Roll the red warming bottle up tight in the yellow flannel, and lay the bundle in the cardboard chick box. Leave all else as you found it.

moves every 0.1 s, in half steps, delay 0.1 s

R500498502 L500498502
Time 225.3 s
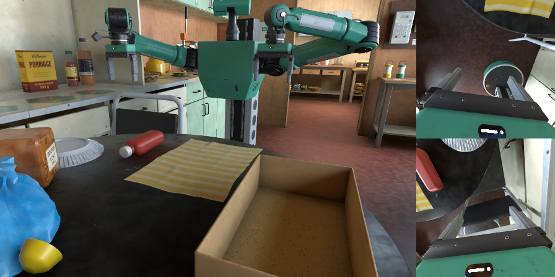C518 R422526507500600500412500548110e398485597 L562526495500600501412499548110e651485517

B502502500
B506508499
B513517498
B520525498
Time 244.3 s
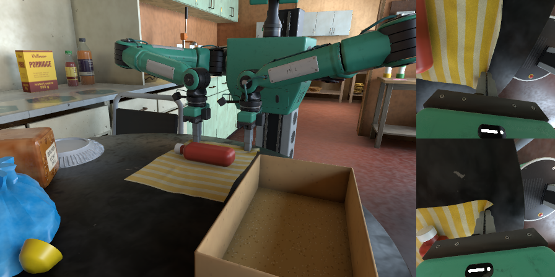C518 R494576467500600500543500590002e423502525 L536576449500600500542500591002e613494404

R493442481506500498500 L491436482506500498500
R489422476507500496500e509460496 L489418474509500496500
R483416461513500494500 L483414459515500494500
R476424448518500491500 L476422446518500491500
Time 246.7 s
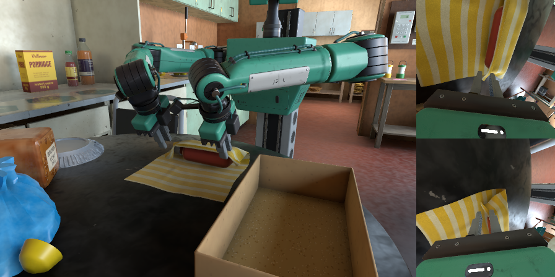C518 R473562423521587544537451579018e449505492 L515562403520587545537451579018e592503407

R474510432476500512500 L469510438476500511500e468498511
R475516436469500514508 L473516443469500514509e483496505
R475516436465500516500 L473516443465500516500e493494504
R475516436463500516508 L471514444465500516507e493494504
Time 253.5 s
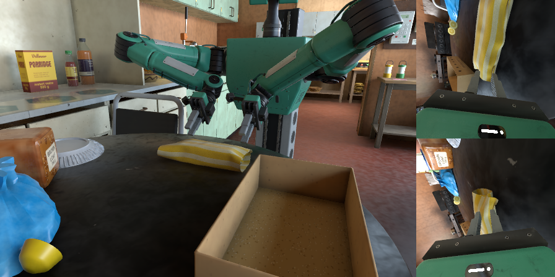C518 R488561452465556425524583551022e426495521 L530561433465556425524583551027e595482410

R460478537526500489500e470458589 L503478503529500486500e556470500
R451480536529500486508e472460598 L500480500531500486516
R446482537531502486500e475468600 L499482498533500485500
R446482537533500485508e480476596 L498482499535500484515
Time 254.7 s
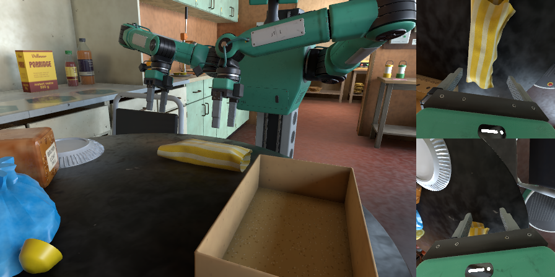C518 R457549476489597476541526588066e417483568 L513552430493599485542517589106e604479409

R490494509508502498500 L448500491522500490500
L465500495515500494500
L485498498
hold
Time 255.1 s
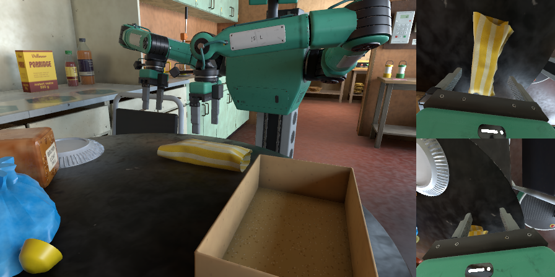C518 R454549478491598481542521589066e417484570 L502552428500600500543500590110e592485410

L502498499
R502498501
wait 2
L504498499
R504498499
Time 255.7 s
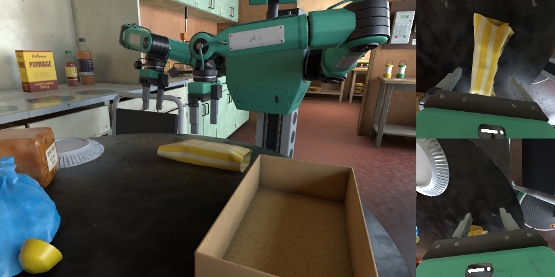C518 R454549478491598481542521588066e417484570 L502552428500600499543501590110e592485410

hold
hold
hold
L502514501502498499500
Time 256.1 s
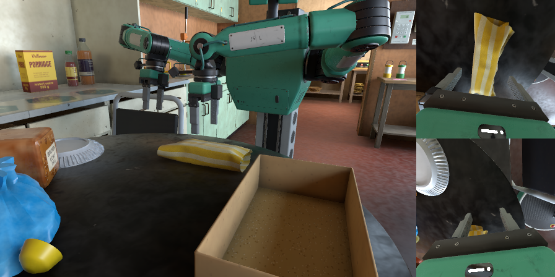C518 R455549477491598481542521588066e417484570 L502552428500600499543501590110e592485410

L502532501e495516497
L502550499e493518498
L502556499e493526496
L502558501
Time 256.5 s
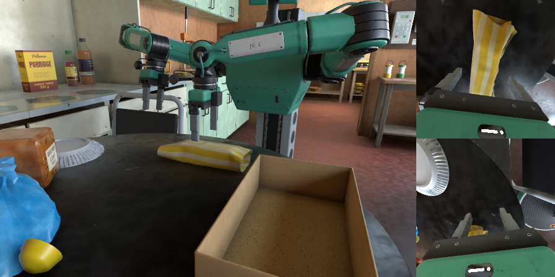C518 R455549477491598481542521588066e417484570 L502558428500600500542500591110e591487410

L502554501
L502546499
L502536499
L502520501
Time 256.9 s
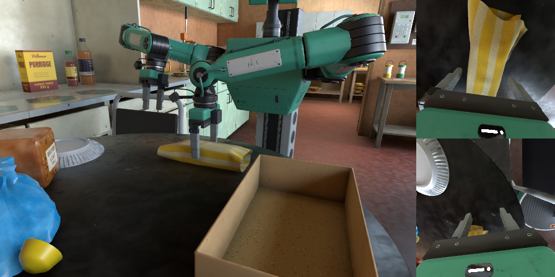C518 R455549477491598481542521588066e417484570 L502570428500600500542500591110e590494409

L502506501
hold
hold
L502498499498500501460
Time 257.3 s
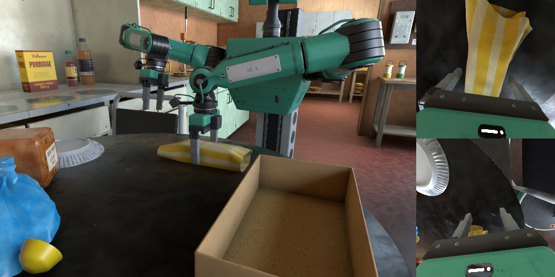C518 R455549477491598481542521588066e417484570 L502573428500600500542500591110e590496409

L502498501498500501460
L502496501500500500460
L502496501501500502490
L502498501501500502490
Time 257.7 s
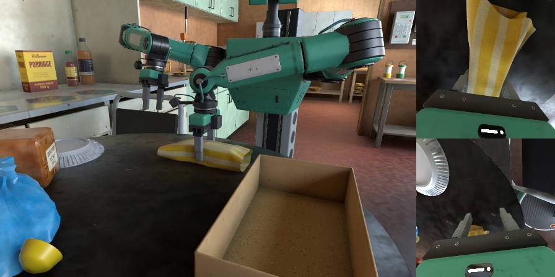C518 R455549477491598481542521588066e417484570 L502573428500600500542500591065e589495409

L502498499500500500490
L502498499500500500490
L502498501500500500490
L502496501500500500490
L502478499
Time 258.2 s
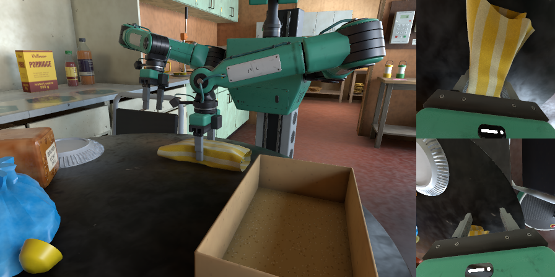C518 R455549477491598481542521588066e417484570 L502573428500600500542500591065e590495408

L502456499e501476504
R502496501 L502426501e506458507
L504402501e508452508
L506392492500498500500e515452509
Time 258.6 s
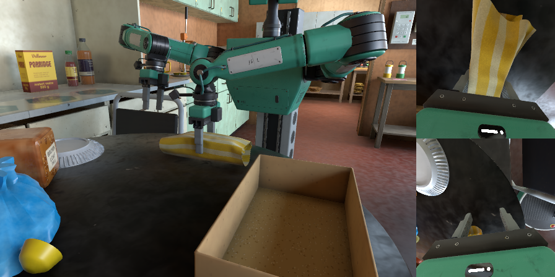C518 R455549477491598481542521588066e417484570 L502568428500600500542500591065e591491409

L513398478500494500500e520456507
L519426462500482500500
L526454448498470501500
L529476438500464500500
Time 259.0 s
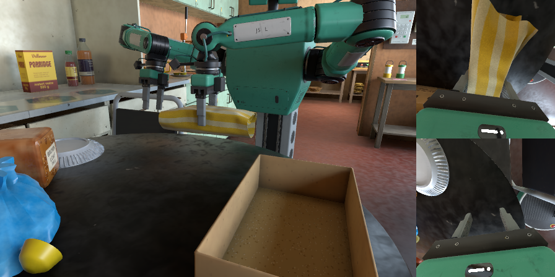C518 R455548477491598481542521588066e417484570 L504545423499600500536500593065e595481410

L534480431500462500500
L534484427500462500500e528498495
L534484427498462499500e526494497
L535484429499462498500e522496498
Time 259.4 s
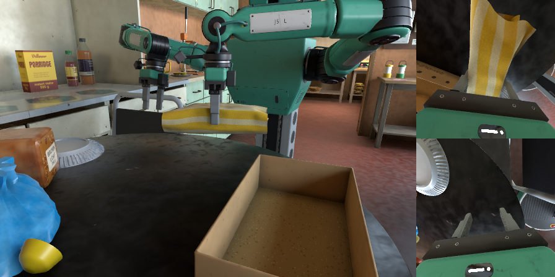C518 R455548477491598481542521588066e417484570 L509542411499600500513500599065e603481409

L533484429500462500500e520502497
L534488427500462500500e518504497
L534488427498462501500e516502498
L535490429498464501500e512504497
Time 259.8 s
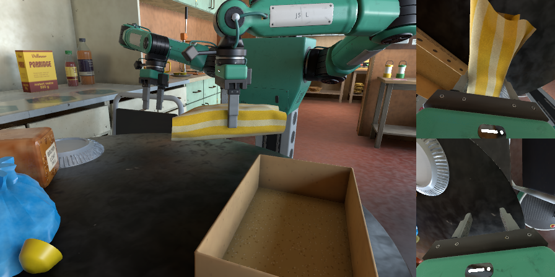C518 R455548477491598481542521588066e417484570 L516540393500600500481500598065e608480408

L535490429500464500500e507508496
L533494429500462500500e503508497
L533496429500462500500e499506498
L533498429500462500500e498508499
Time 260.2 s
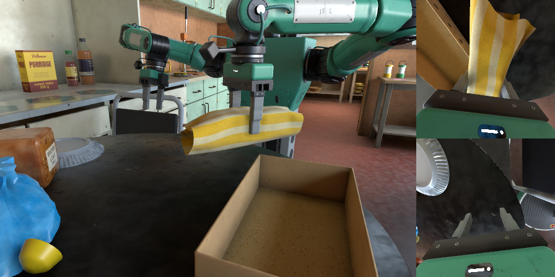C518 R455548477491598481542521588066e417484570 L523539377500600500455500589065e611481408

L533498429500462500500e493512498
L533500429498464501500e489514497
L533500429498464501500e485512498
L533500429500462500500
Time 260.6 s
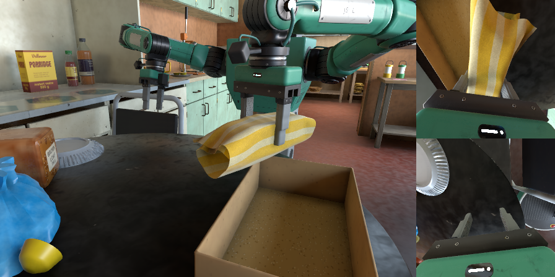C518 R455548477491598481542521588066e417484570 L530539361500600500432500573065e611483407

L533500429500462500500
L532502434498464501500
L529500438498468501500
L523500453500474500500
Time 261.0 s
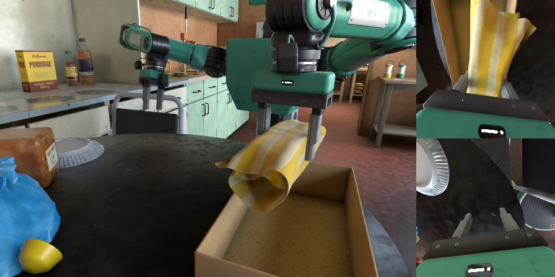C518 R455548477491598481542521588066e417484570 L536541346500600500414500552065e607486407

L515498469500482500500
L509496485
hold
hold
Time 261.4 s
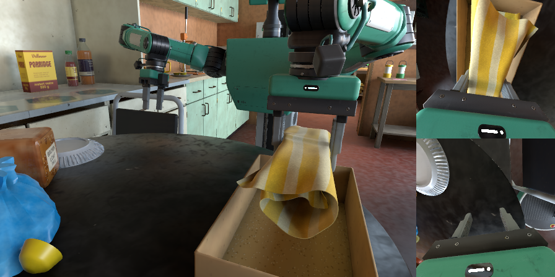C518 R455548477491598481542521588066e417484570 L539541338500600500408500539065e602489407

hold
L503496503500498500500
hold
hold
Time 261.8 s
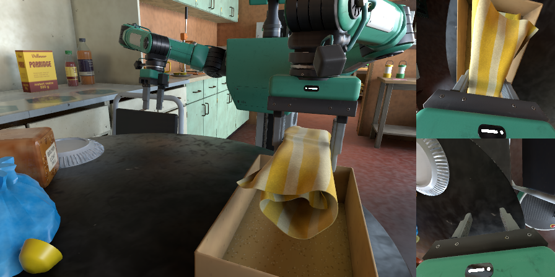C518 R455548477491598481542521588066e417484570 L539541337500600500408500539065e602489407

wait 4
L501512504
L501532504
L502552501e495526495
L502560499e493528496
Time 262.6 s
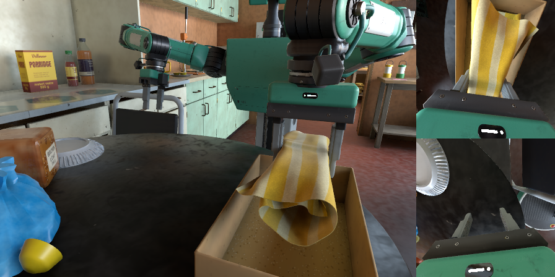C518 R455548477491598481542521588066e417484570 L539545338500600500408501538065e603491406

L502566501e497534497
L503564503e497536495
L503554503e495530497
L502542501e492524500
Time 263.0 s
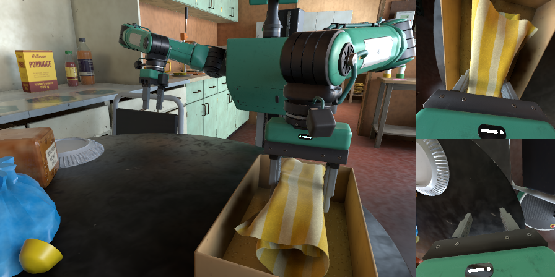C518 R455548477491598481542521588066e417484570 L539560338500600500408500538065e604497405

L501532502
L501528502
L501524504
L503522503
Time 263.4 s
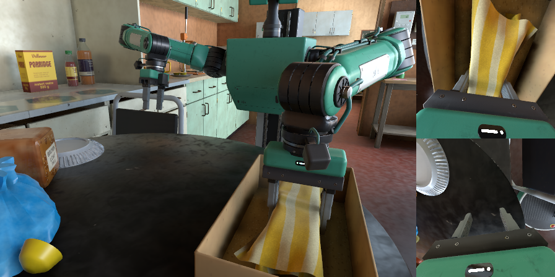C518 R455548477491598481542521588066e417484570 L539568337500600500408500538065e603501405

L502510501
L501500502
hold
hold
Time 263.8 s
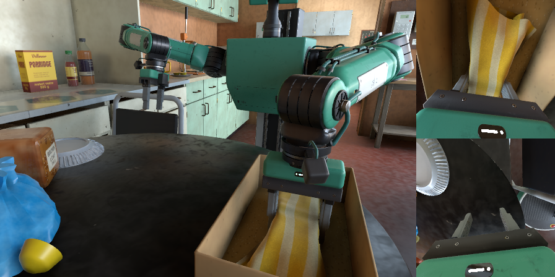C518 R455548477491598481542521588066e417484570 L540572338500600500408500538065e603503404

hold
hold
hold
L501496504
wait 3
L502498501498500501524
hold
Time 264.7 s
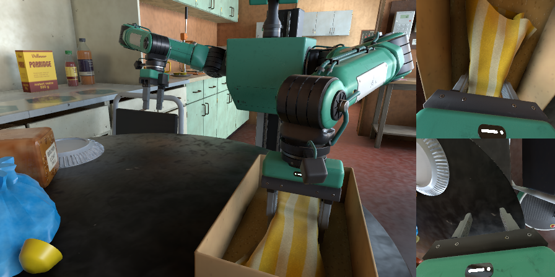C518 R455548477491598481542521588066e417484570 L539572338500600500408500538065e603503404

hold
hold
L501494504
L501478504
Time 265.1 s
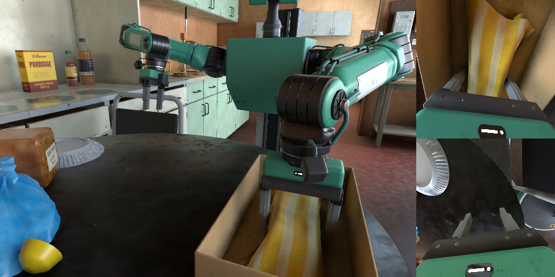C518 R455548477491598481542521588066e417484570 L539572338500600499408500538089e604503404

L501454502
L502430501
L503414503e489462505
L503406505e489456507
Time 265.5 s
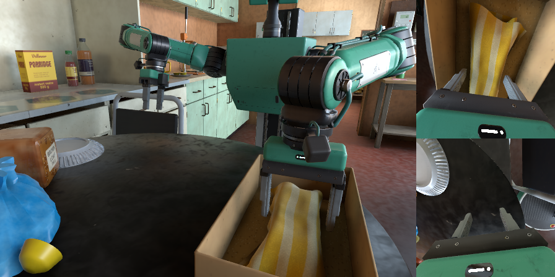C518 R455548477491598481542521588066e417484570 L539563338500600499408500538089e604499405

L506404515500500500508e500454506
L517412533e531452506
L526424551502500499516
L532436560
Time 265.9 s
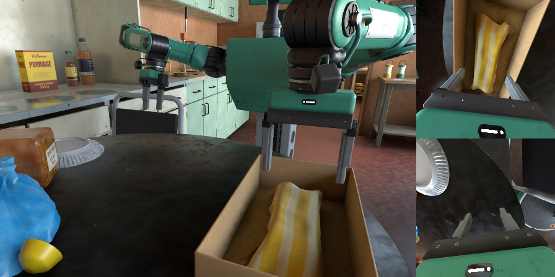C518 R455548477491598481542521588066e417484570 L540546340500600499408501538096e608488406

L529450556500500500504
L522466544
L514478529
hold
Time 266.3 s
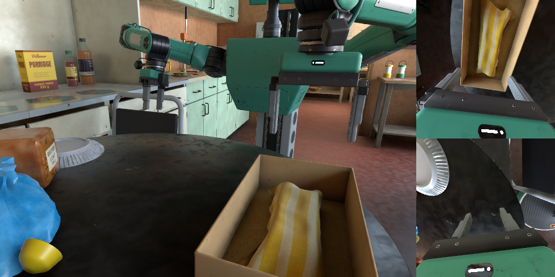C518 R455548477491598481542521588066e417484570 L546533352500600499408501539110e621481407

L503496505
hold
hold
L501498502
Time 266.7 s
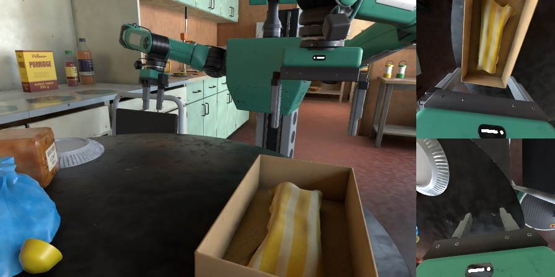C518 R455548477491598481542521588066e417484570 L547532354500600499408501539110e623480408

hold
hold
hold
hold
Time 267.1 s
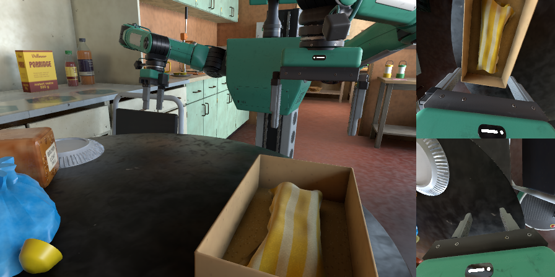C518 R455548477491598481542521588066e417484570 L547532354500600499408501538110e623480408

hold
hold
hold
hold
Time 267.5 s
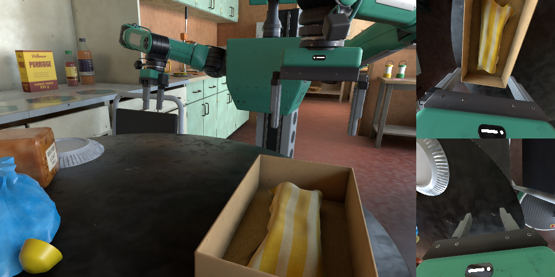C518 R455548477491598481542521588066e417484570 L547532354500600499408501538110e623480408

done
